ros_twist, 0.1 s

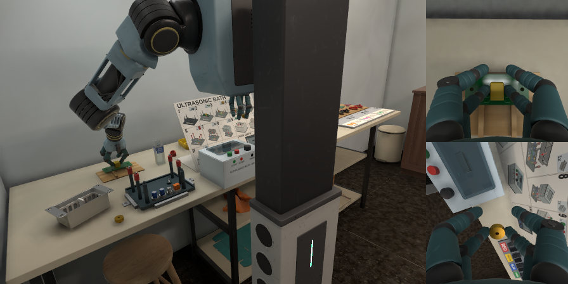R 329 -169 211, 0 0 -100, 96 -26 0, 40, tips 18 -28 131, 19 28 131, -19 19 133, -19 -19 133. L 626 287 47, 50 4 -86, 7 -100 0, 23, tips 18 20 131, 19 -20 131, -19 -18 132, -19 18 133. Base. Camera -492 453 453, 81 -48 -32, -53 -85 -7

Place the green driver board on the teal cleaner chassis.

right_twist: {linear: {x: 0.000, y: 0.000, z: 0.000}, angular: {x: 0.00, y: 0.00, z: 0.00}}
right_gripper: {position: 0.040}
right_thumb: {thumb_x: 0.000, thumb_y: 0.000, thumb_z: 0.000}
right_index: {index_x: 0.000, index_y: 0.000, index_z: 0.000}
right_middle: {middle_x: 0.000, middle_y: 0.000, middle_z: 0.000}
right_ring: {ring_x: 0.000, ring_y: 0.000, ring_z: 0.000}
left_twist: {linear: {x: 0.000, y: 0.000, z: 0.000}, angular: {x: 0.00, y: 0.00, z: 0.00}}
left_gripper: {position: 0.023}
left_thumb: {thumb_x: 0.000, thumb_y: 0.000, thumb_z: 0.000}
left_index: {index_x: 0.000, index_y: 0.000, index_z: 0.000}
left_middle: {middle_x: 0.000, middle_y: 0.013, middle_z: -0.001}
left_ring: {ring_x: 0.000, ring_y: -0.012, ring_z: -0.006}
cmd_vel: {linear: {x: 0.000, y: 0.000}, angular: {z: 0.00}}
